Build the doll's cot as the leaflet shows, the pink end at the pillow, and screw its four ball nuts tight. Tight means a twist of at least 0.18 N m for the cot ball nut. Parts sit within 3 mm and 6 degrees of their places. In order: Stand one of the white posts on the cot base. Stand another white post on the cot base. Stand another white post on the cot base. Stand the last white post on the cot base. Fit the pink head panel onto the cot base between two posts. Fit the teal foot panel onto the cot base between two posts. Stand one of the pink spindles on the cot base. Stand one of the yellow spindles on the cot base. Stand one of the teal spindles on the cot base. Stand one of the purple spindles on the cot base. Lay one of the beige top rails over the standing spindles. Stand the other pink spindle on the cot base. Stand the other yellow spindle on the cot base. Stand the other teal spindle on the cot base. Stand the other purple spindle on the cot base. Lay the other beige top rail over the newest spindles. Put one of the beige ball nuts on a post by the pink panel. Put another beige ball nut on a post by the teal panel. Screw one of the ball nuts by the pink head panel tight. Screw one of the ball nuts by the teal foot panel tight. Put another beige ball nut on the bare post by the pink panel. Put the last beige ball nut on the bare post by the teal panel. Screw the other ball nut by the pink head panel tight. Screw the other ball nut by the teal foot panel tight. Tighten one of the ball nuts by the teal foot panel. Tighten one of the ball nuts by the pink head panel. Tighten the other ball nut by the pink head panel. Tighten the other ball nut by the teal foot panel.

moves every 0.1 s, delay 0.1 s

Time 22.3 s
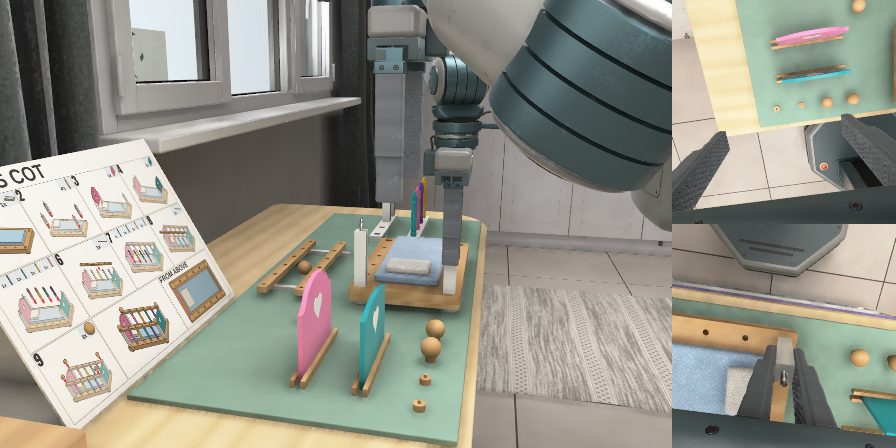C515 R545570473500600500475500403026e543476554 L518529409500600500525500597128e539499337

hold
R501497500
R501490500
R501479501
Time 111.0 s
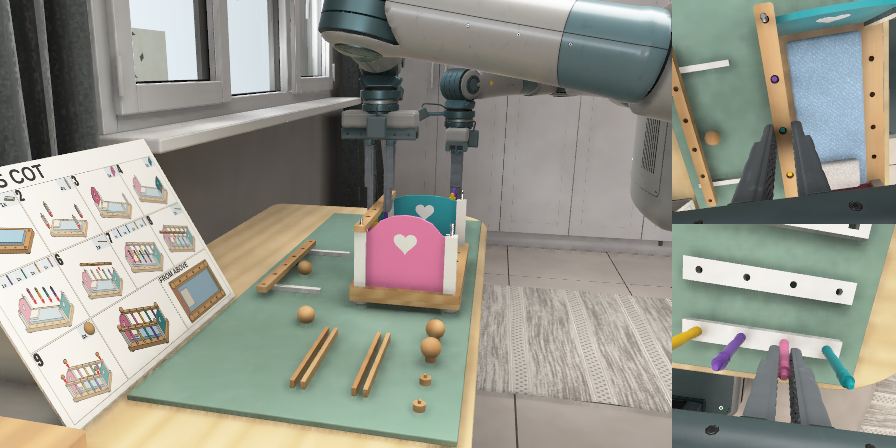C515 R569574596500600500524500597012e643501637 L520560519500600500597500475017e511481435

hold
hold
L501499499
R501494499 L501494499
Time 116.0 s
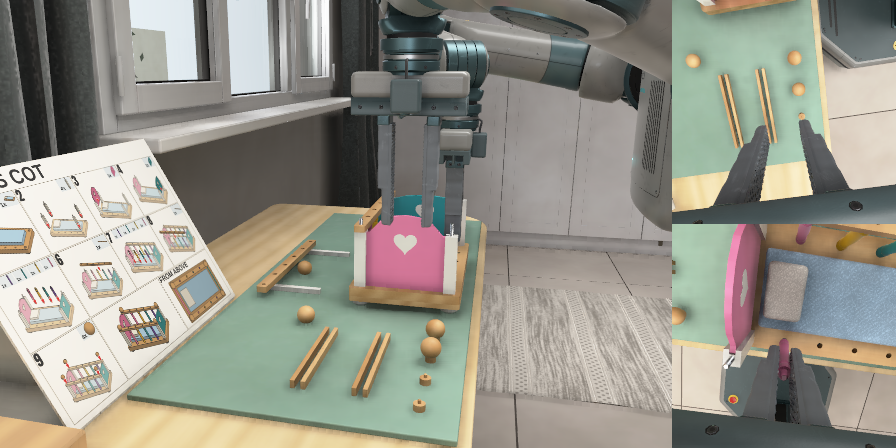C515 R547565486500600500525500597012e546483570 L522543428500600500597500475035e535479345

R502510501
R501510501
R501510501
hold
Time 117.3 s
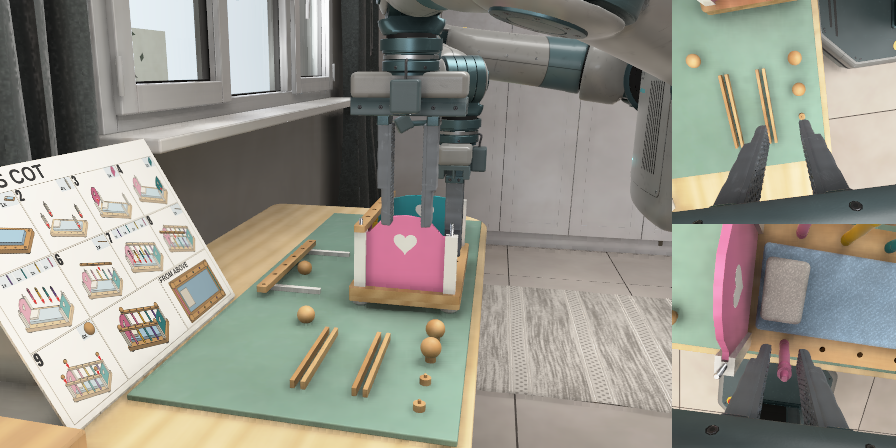C515 R548570486500600500525500597030e546487569 L522543428500600500597500475035e535479345

R501477501
R501456501e507469502
R502438502
R503427509
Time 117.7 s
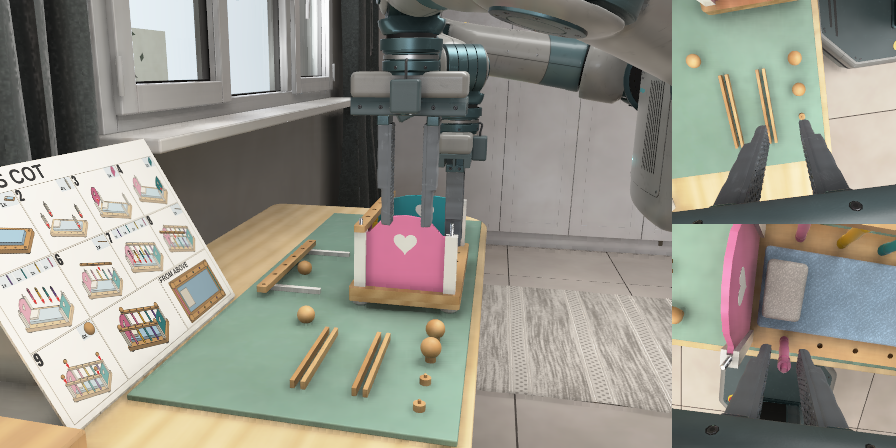C515 R548564486500600500524500597030e547483570 L522543428500600500597500475035e535479345

R506429520500500500504
R509446541
R512467562e540486560
R515486578
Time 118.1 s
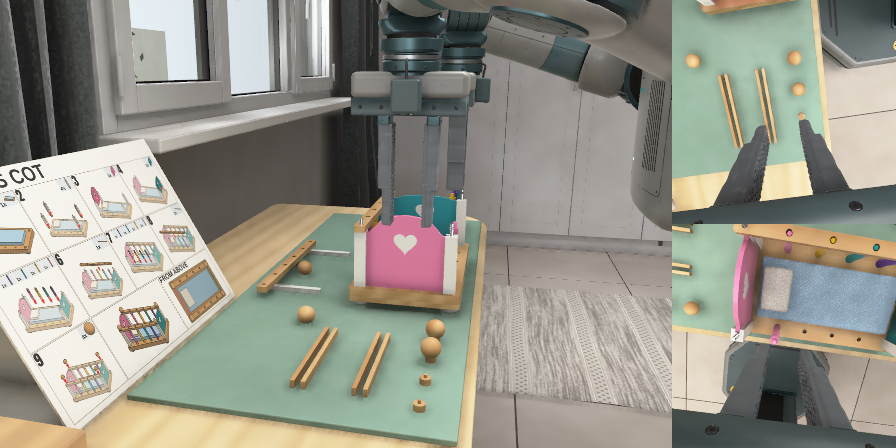C515 R549542491500600500525500597034e553469576 L522543428500600500597500475035e535479345

R517497586
R518502589
R518505589e569522575
R518506590e575524569
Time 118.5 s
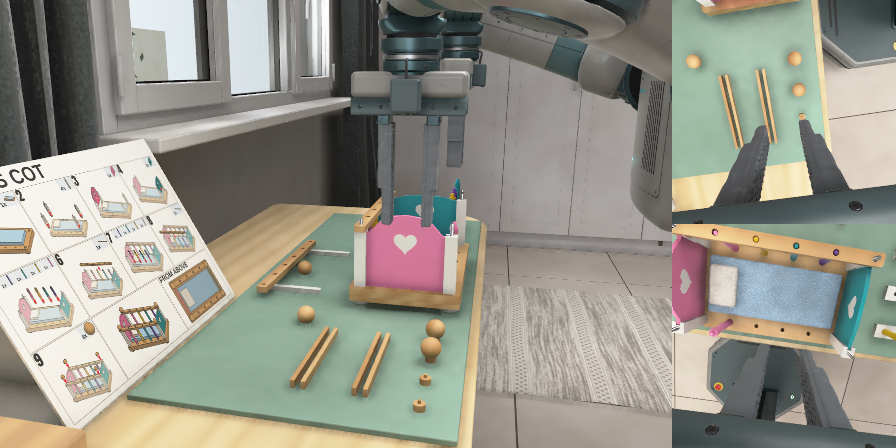C515 R553539517500600499525501597034e570471601 L522543428500600500597500475035e535479345

R518507590501500500504e581525563
R518509590e583528555
R518514586501500500497e581530545
R515528572e568533534
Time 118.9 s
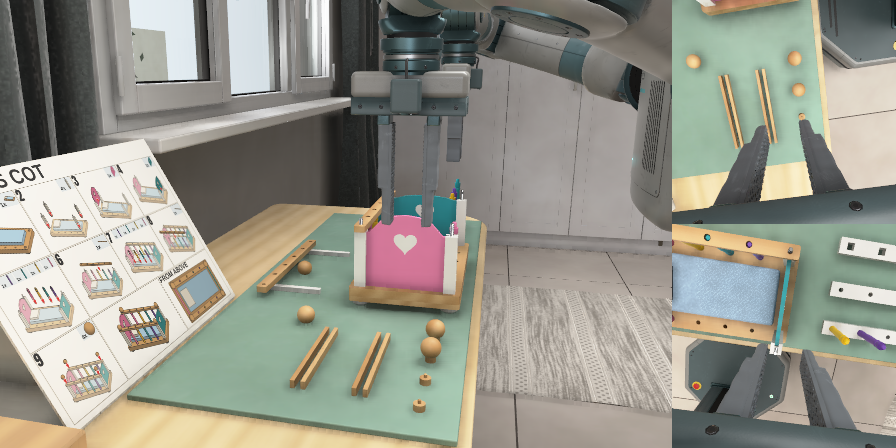C515 R558541546499600499524501597038e595479623 L522543428500600500597500475035e535479344

R511542554e550534523 L501499500
R507546532e528530513
R504540516e513520506
R502526506e504511502
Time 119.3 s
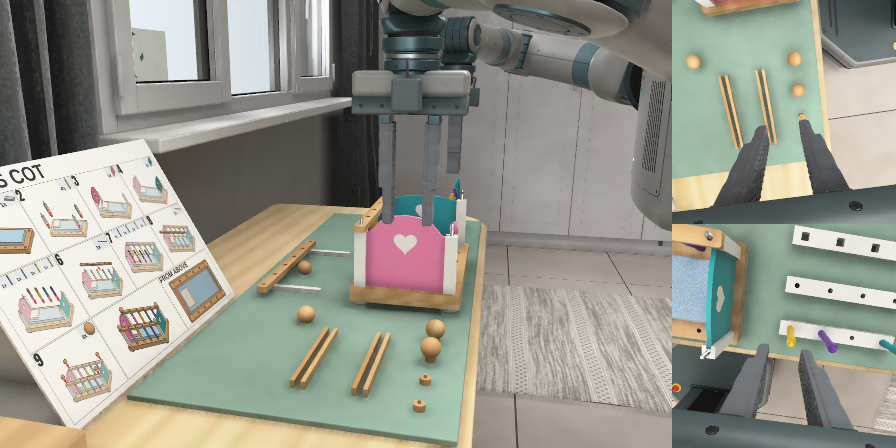C515 R562552565500600499524501597035e614490632 L522543428500600500597500475035e535479345

Re500506500
hold
hold
hold
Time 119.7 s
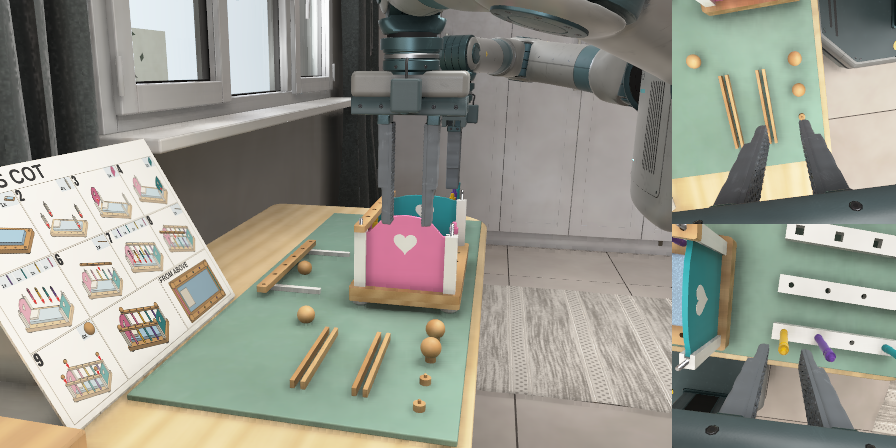C515 R562558567500600500524500597035e616493633 L522543428500600500597500475035e535479345

hold
hold
hold
R500499498
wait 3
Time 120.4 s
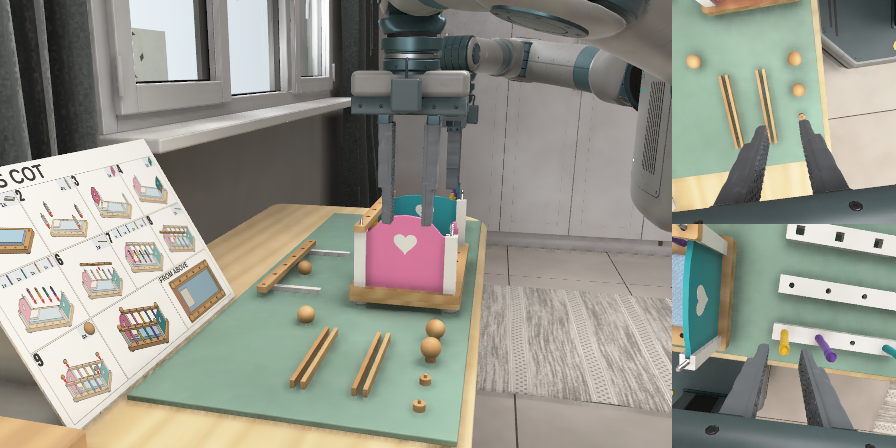C515 R562558566500600500524500597035e615493633 L522543428500600500597500475035e535479345

hold
R501506500
R501515500
R502528500
R502537500
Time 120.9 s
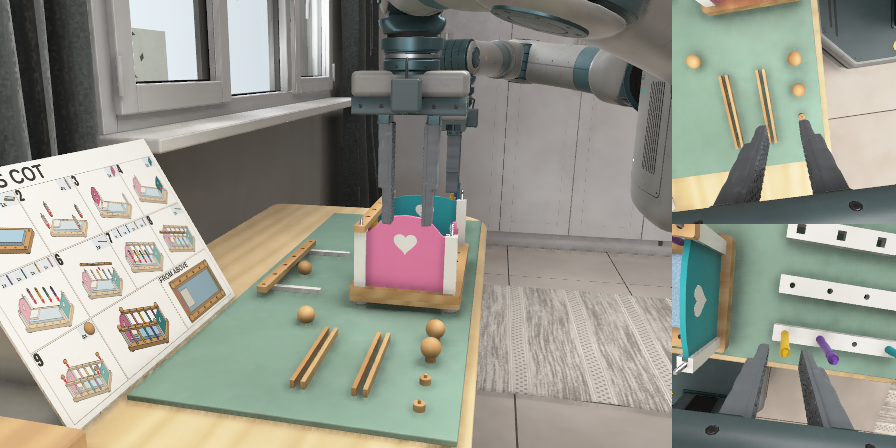C515 R562561566500600500524500597035e615493633 L522543428500600500597500475035e535479345

R502537500
R501530500
R501519500
hold
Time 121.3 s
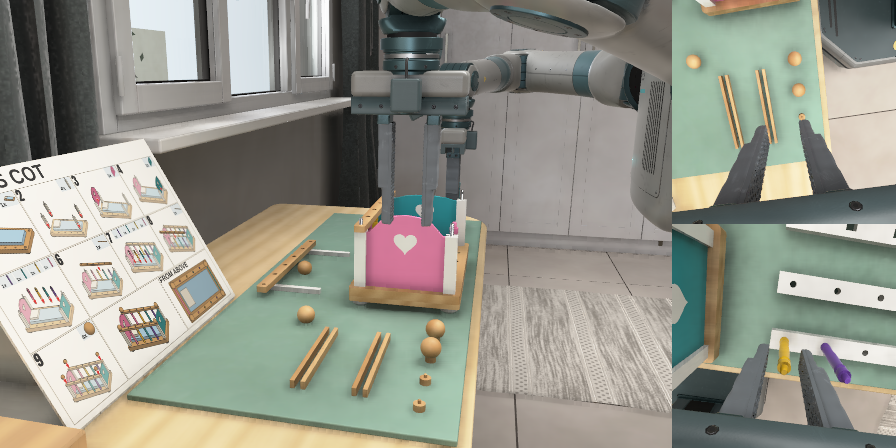C515 R562572566500600500524500597035e615499633 L522543428500600500597500475035e535479345

hold
R501500499500500500465
hold
hold
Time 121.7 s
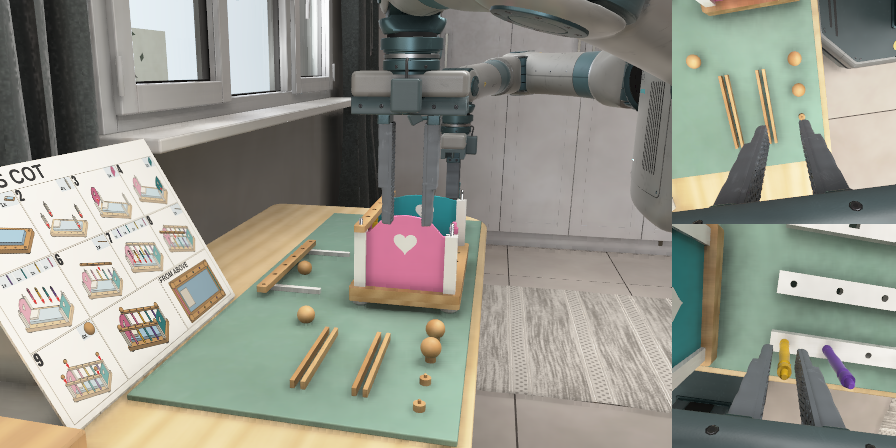C515 R562574566500600500524500597013e615500633 L522543428500600500597500475035e535479345

hold
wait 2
R500491500
R500480500
R500460500e499480498
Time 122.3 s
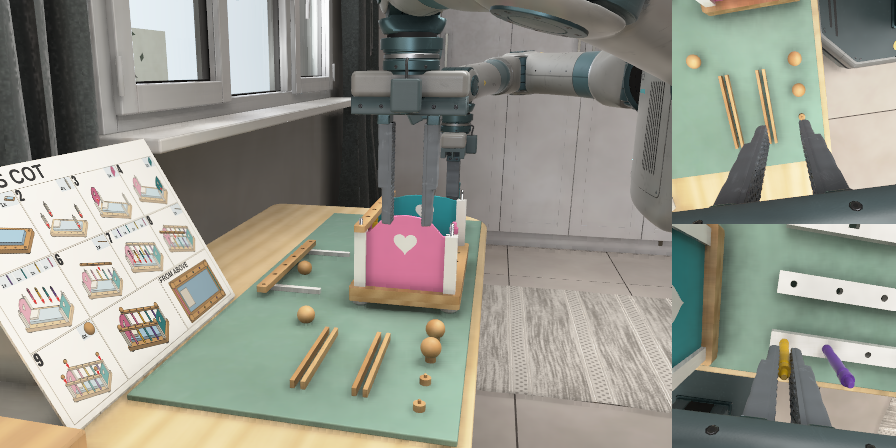C515 R562573566500600500524500597012e615500633 L522543428500600500597500475035e535479345

R501442500e500473498
R501428499e500464497
R501422497
R499427486
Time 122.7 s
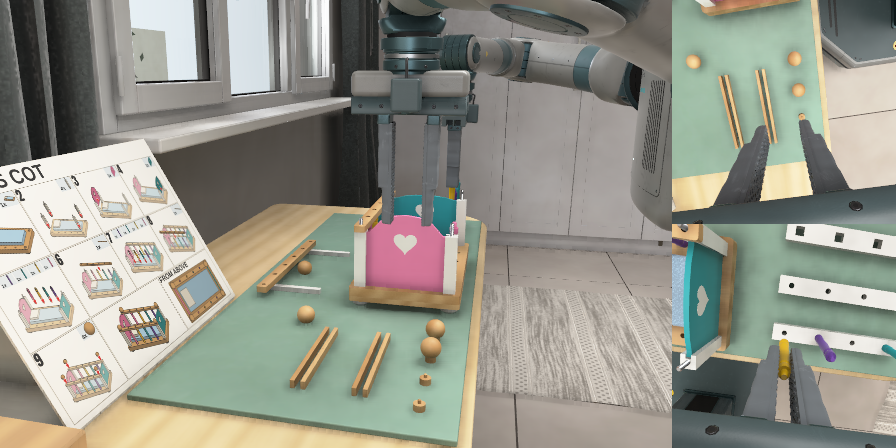C515 R562555566499600500525501597012e615493633 L522543428500600500597500475035e535479345

R497438472
R493460452
R490480435e436471467
R489495423e426475458
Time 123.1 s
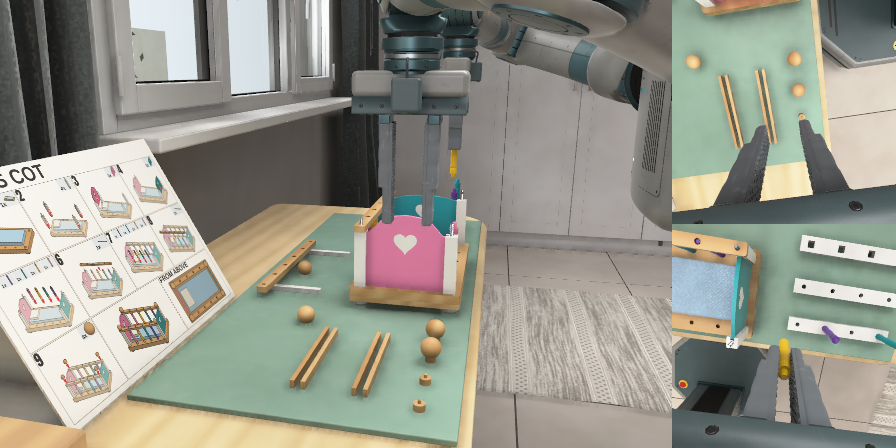C515 R560537557500600500525500597012e608481629 L522543428500600500597500475035e535479345

R488502418e423478450
R488506416e424481443
R488508416e427484438
R488509416e431488433
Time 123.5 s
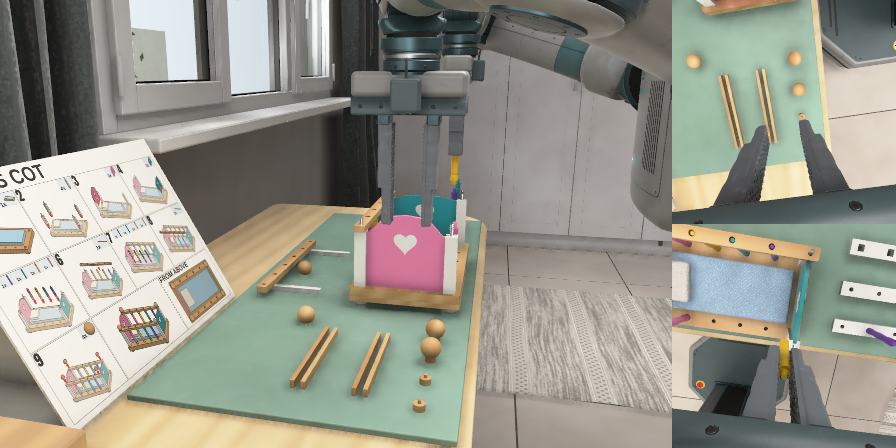C515 R556537531500600501525499597012e584473614 L522543428500600500597500475035e535479345

R488513418e436494429
R490524427e445505437
R492538441e454518446
R496551462e466531464
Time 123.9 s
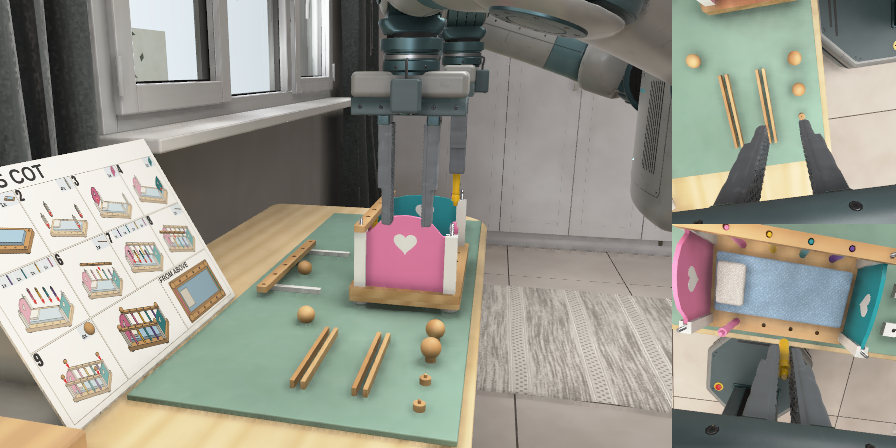C515 R552542506501600501525499597012e563470592 L522543428500600500597500475035e535479345

R498559480e477537481
R500553492e486536494
R501541498
R501524499
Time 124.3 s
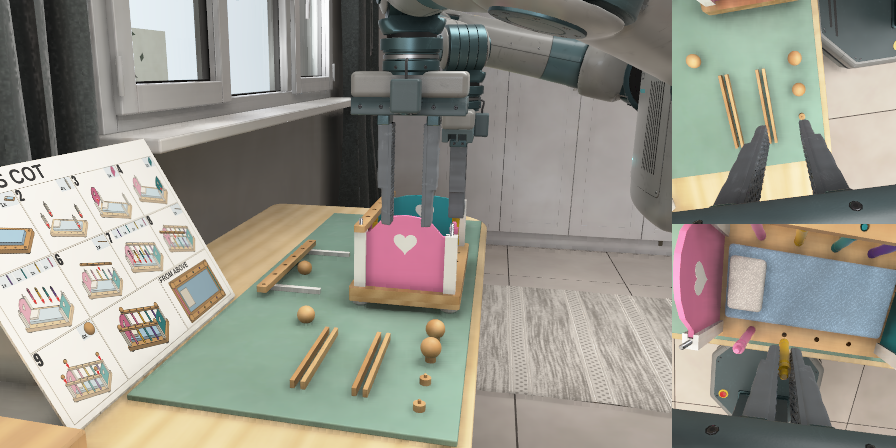C515 R551560499500600500525500597012e554479583 L522543428500600500597500475035e535479345

R501512500
hold
hold
hold
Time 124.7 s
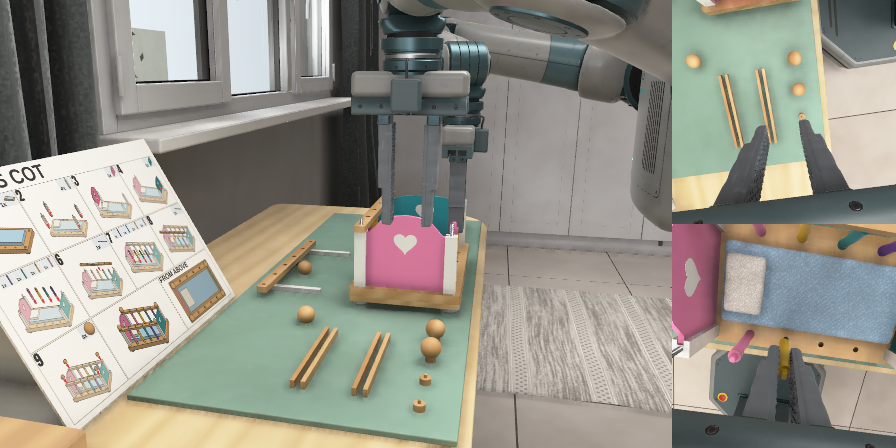C515 R551564499500600500524500597012e553484582 L522543428500600500597500475035e535479345

hold
hold
hold
R502499502
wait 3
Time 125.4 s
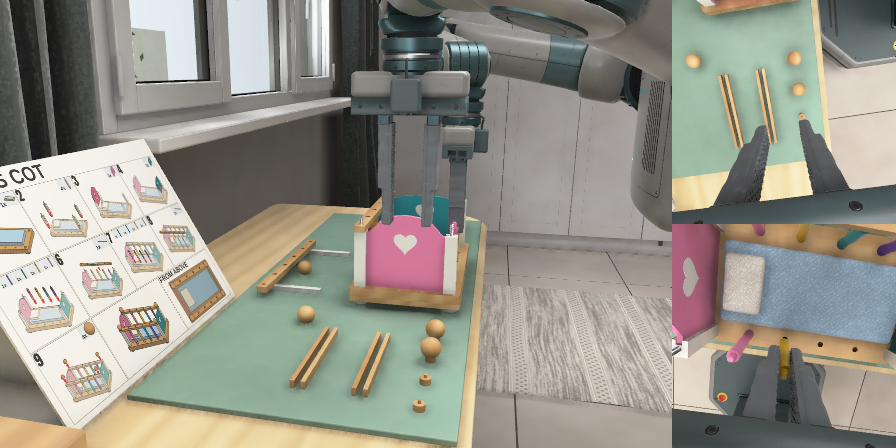C515 R551564499500600500524500597012e553484583 L522543428500600500597500475035e535479345

hold
R501503501
R501507501
R502510501
R501511501
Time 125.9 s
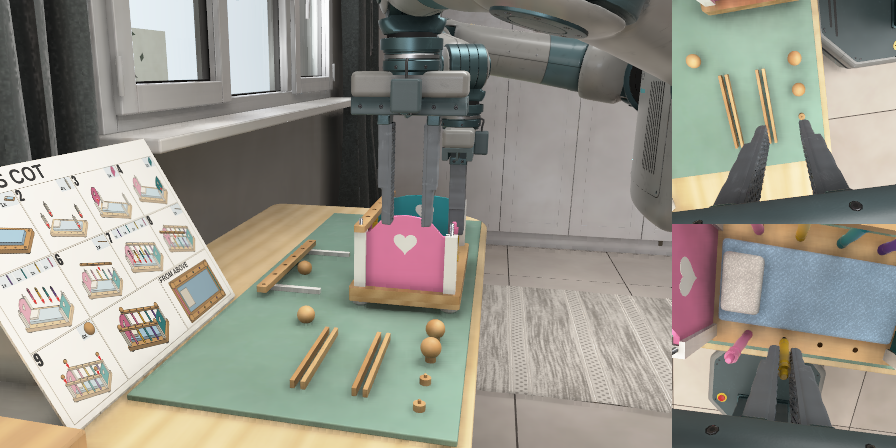C515 R551565499500600500525500597012e553484583 L522543428500600500597500475035e535479345

R501511500
R501510500
R501507500
hold
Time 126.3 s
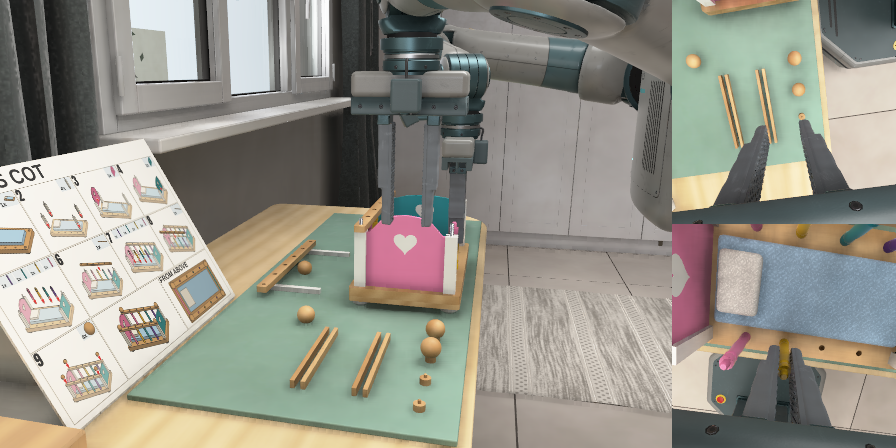C515 R551569499500600500525500597012e552487583 L522543428500600500597500475035e535479345

hold
hold
R501501501500500500518
hold
hold
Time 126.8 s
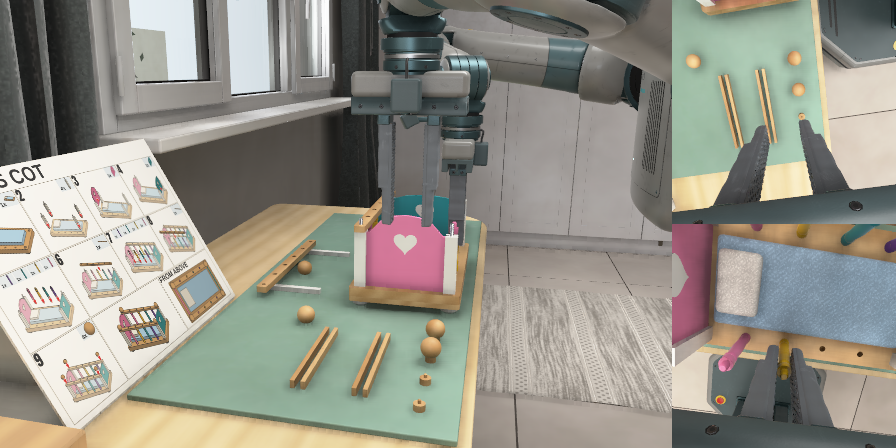C515 R551569499500600500525500597029e552488583 L522543428500600500597500475035e535479345

hold
R501494500
R501485500
R501468501
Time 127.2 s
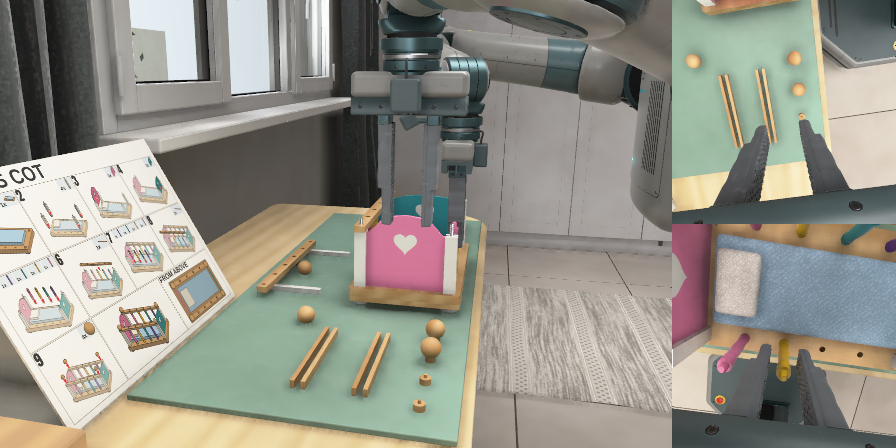C515 R551570499500600500525500597030e552488583 L522543428500600500597500475035e535479345

R501448501
R503435506e515457507
R505431515e523455516
R508442532500500500504e532466532
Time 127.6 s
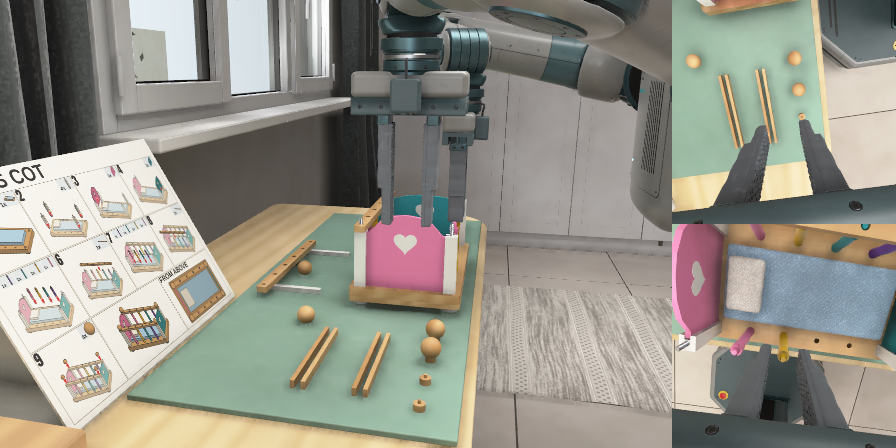C515 R551556499500600500525500597030e554479584 L522543428500600500597500475035e535479345

R512462553e543485551
R516482571e553503563
R518496581e563514570
R519503585e570522570
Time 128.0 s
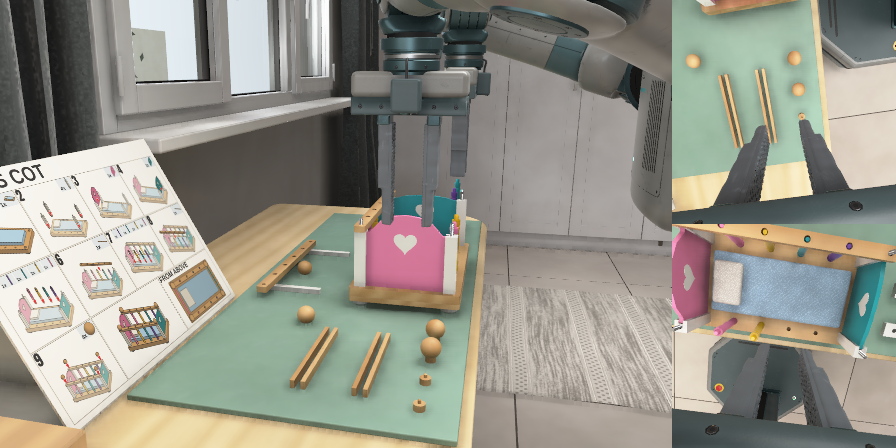C515 R554542513500600500525501597034e567471598 L522543428500600500597500475035e535479345

R519505585e576523565
R519506586501500500503e581526559
R520507586e585527552
R519507587501500500497e587528544
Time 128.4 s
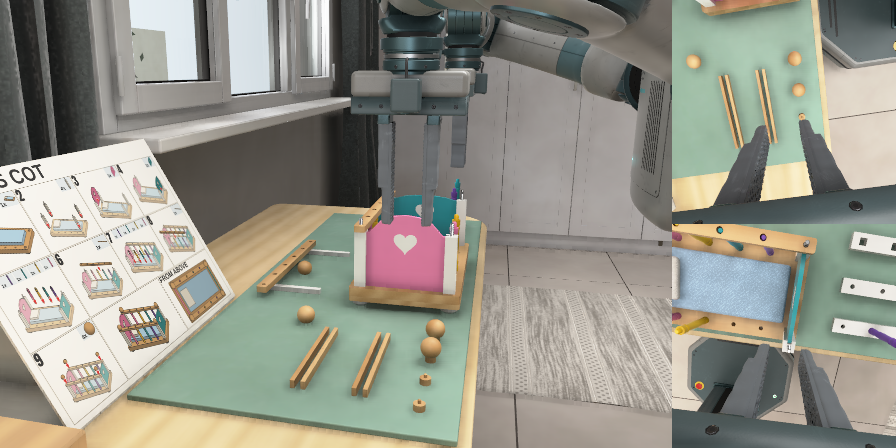C515 R559543540499600499524501597036e591478620 L522543428500600500597500475035e535479345

R519507587e587529536
R519507587e586527528
R519507587e582524520
R519507587
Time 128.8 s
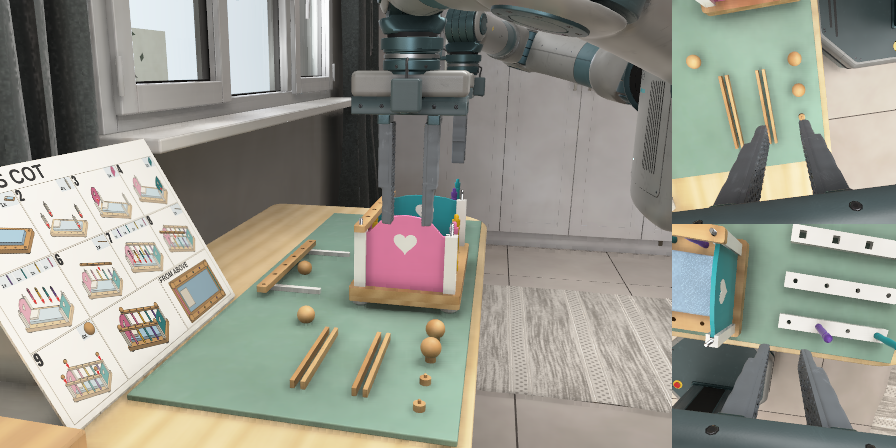C515 R565545568499600499524502597033e620487633 L522543428500600500597500475035e535479345

R519506587
R518512582502500499504
R516521573
R513528556502500500497
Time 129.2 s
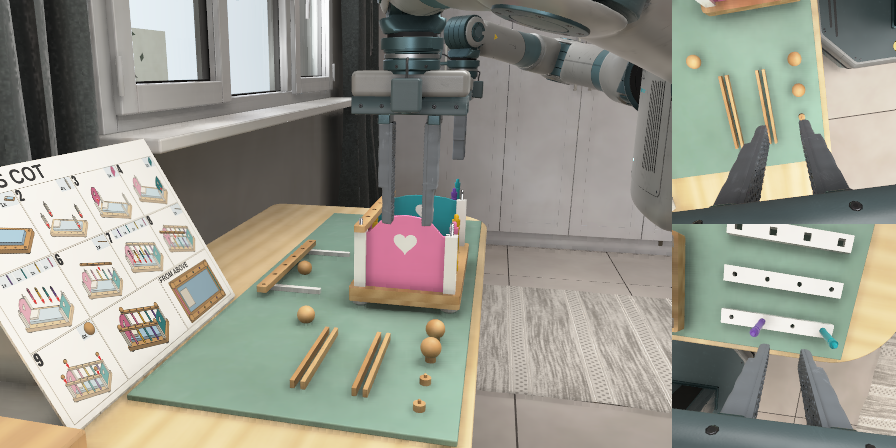C515 R570547595500600498524502597038e644494637 L522543429500600500597500475035e535479345

R508531536
R504526519
R502516508
R501507502
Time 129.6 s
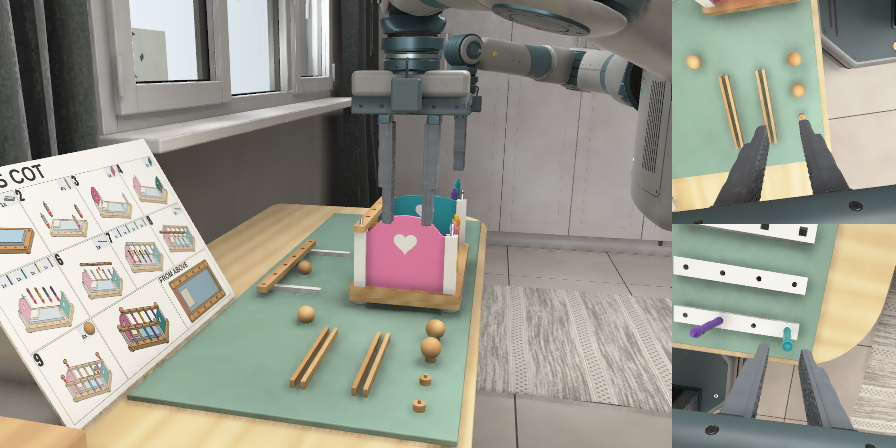C515 R573557610500600499524501597035e653499637 L522543429500600500597500475035e535479345

hold
hold
hold
hold
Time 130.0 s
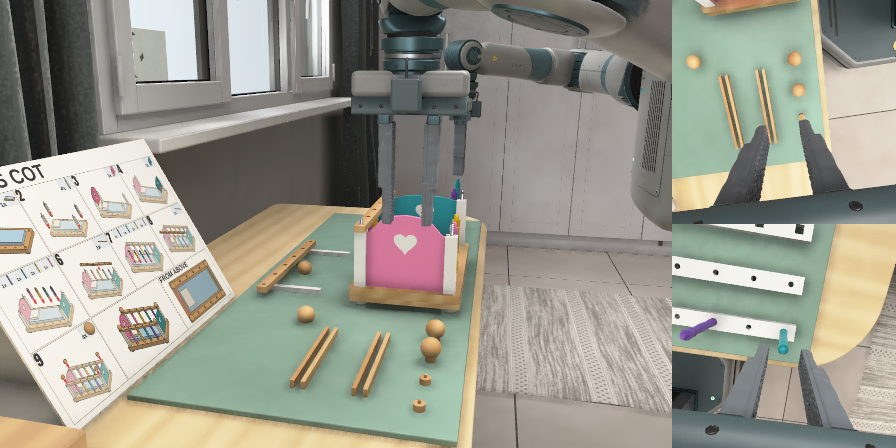C515 R573559610500600500524500597035e654499637 L522543429500600500597500475035e535479345

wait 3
R500499498
hold
hold
R500498499
hold
hold
R501506499
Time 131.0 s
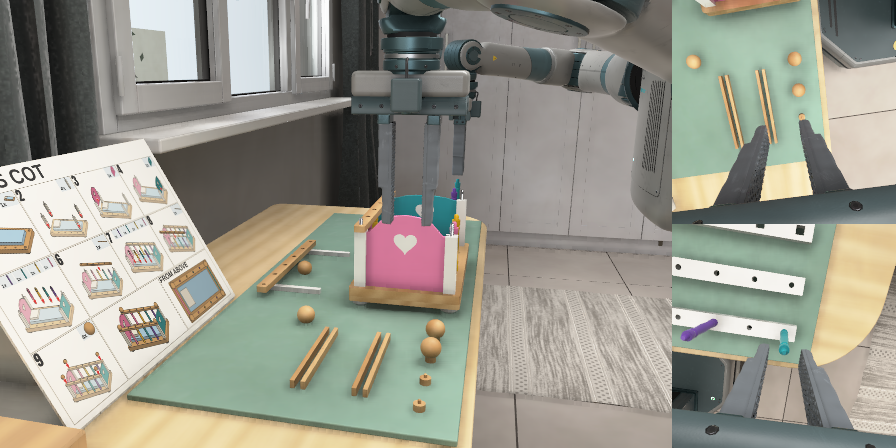C515 R573558610500600500524500597035e654499637 L522543429500600500597500475035e535479345

R501515499
R501528499
R501537499
R501537500
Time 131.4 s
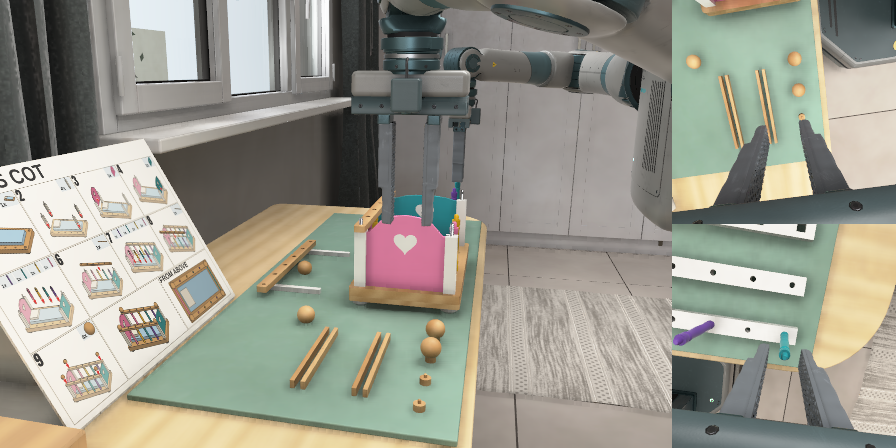C515 R573564610500600500524500597035e654500637 L522543429500600500597500475035e535479345

R501530500
R501518500
hold
R501503499
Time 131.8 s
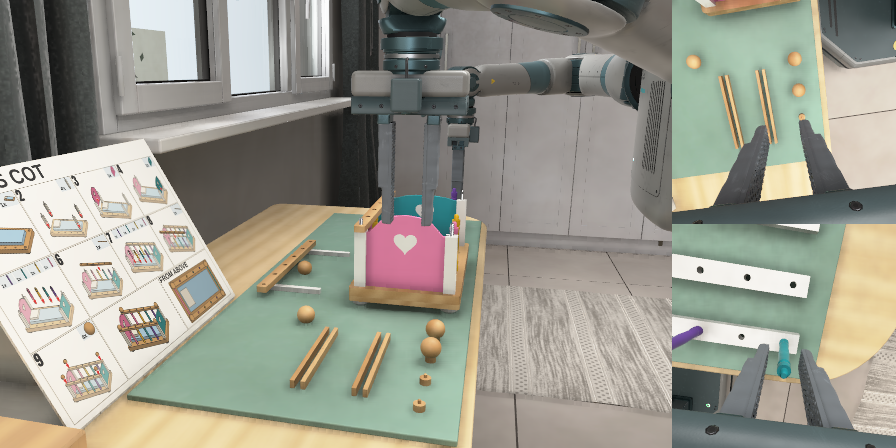C515 R573573610500600500524500597035e654502637 L522543429500600500597500475035e535479345

R501500499500500500465
hold
hold
hold
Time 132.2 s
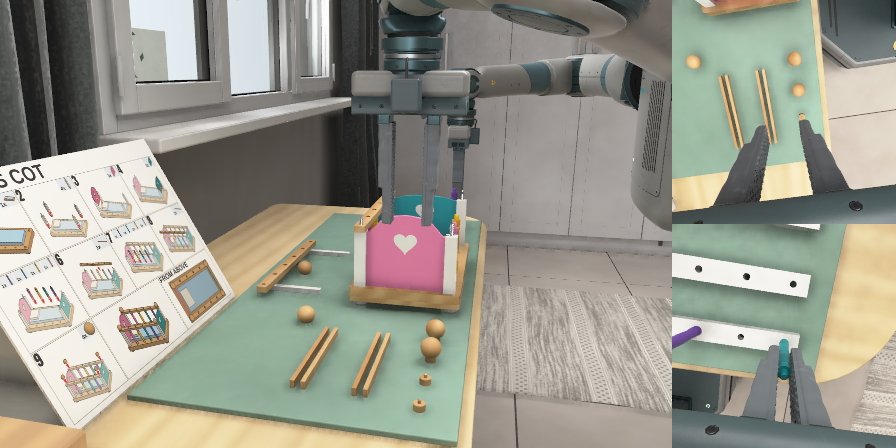C515 R573574610500600500524500597012e654502637 L522543429500600500597500475035e535479345

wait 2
R500490499
R500479499
R500459499
R500443496
R498434484e486485500
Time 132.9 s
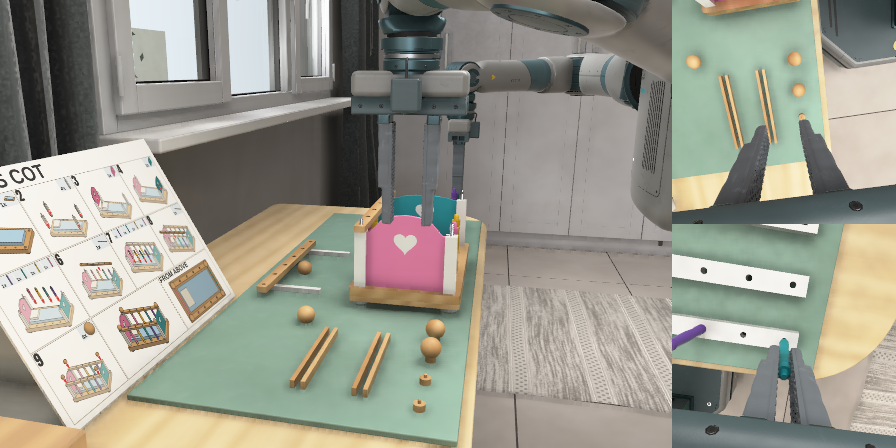C515 R573569610500600500524500597012e654501637 L522543429500600500597500475035e535479345

R495436469e474481501
R491449449e459477500
R489464434
R487476423
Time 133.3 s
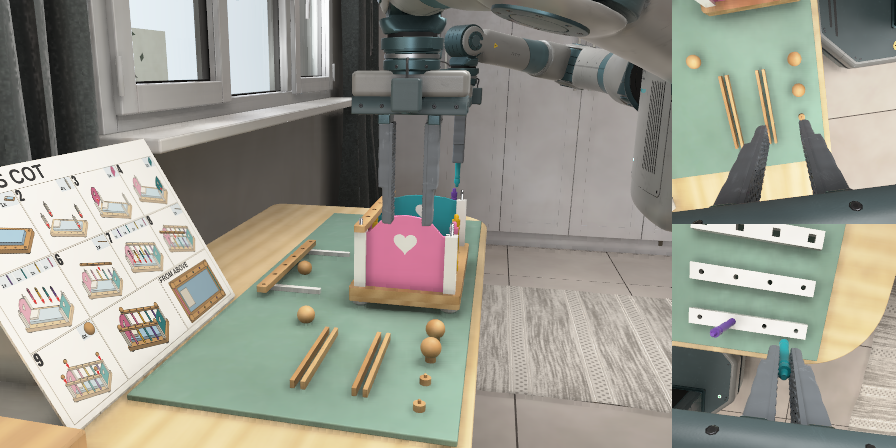C515 R571549602499600500524500597012e648496637 L522543429500600500597500475035e535479345

R486482418
R485485416
R485486416e422470480
R485486415
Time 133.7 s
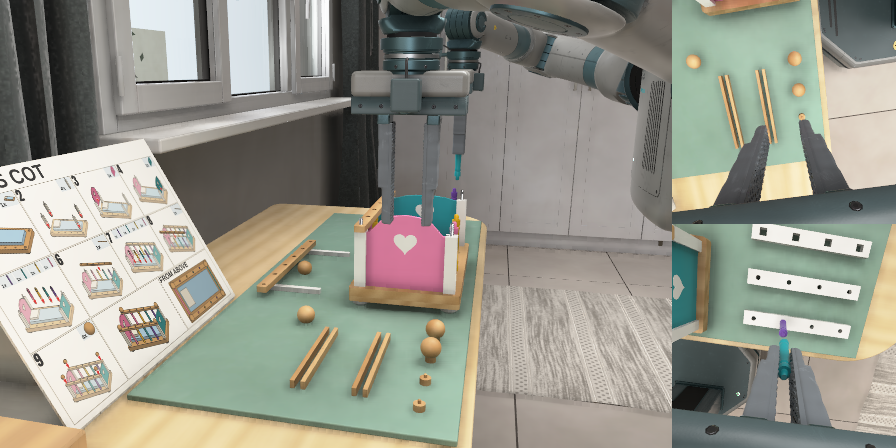C515 R566542578500600501524499597012e627488635 L522543429500600500597500475035e535479345

R486486415
R486486415e419469460
R485486415e420468452
R485487415e423469445
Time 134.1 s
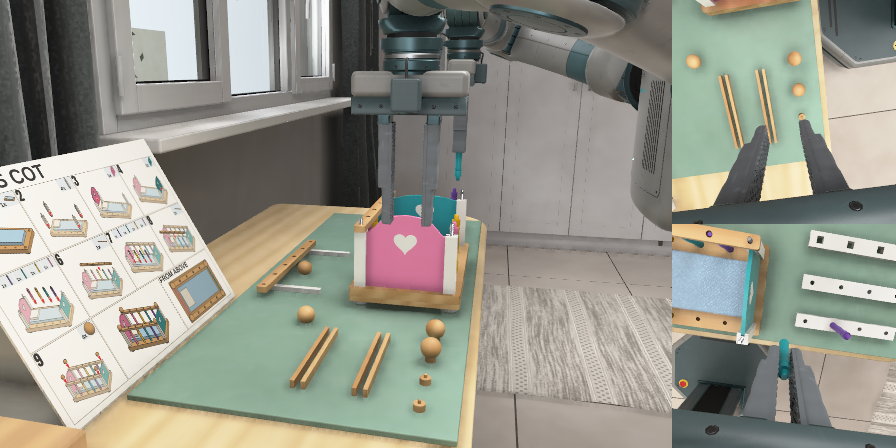C515 R561538551500600501524499597012e601478625 L522543428500600500597500475035e535479345

R485489416e428471440
R487499422
R489512432
R493533451
